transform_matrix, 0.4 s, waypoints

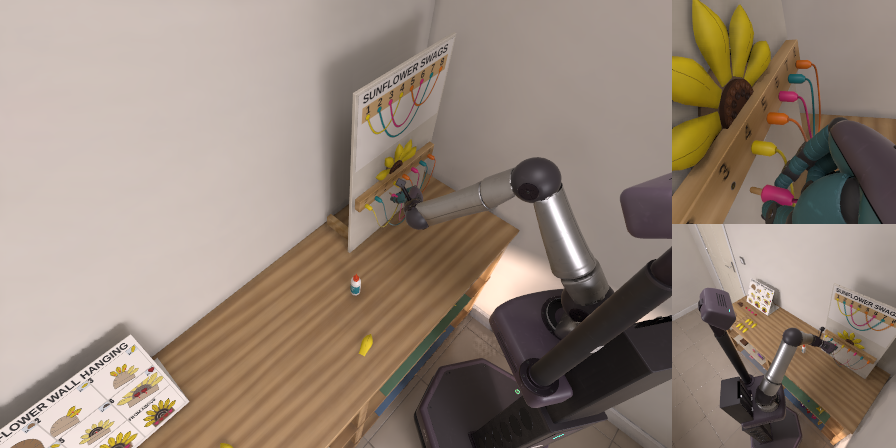R 600 309 1074, 60 40 -69, 55 -83 0, 3, tips 17 35 125, 15 62 125, 7 44 68, -10 41 61, -22 40 55. Base. Camera -260 686 2096, 61 -12 -79, -20 -98 -1
matrix: 0.576 0.553 0.602 0.600 0.384 -0.833 0.398 0.309 0.721 0.002 -0.693 1.074; gripper: 0.003; thumb: 0.017 0.035 0.125; index: 0.015 0.062 0.125; middle: 0.007 0.044 0.068; ring: -0.010 0.041 0.061; little: -0.022 0.040 0.055
base: 0.000 0.000 0.000

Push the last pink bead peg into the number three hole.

matrix: 0.576 0.553 0.602 0.602 0.384 -0.833 0.399 0.311 0.722 0.001 -0.692 1.074; gripper: 0.000; thumb: 0.017 0.040 0.123; index: 0.016 0.057 0.124; ring: -0.010 0.041 0.060; little: -0.021 0.040 0.055
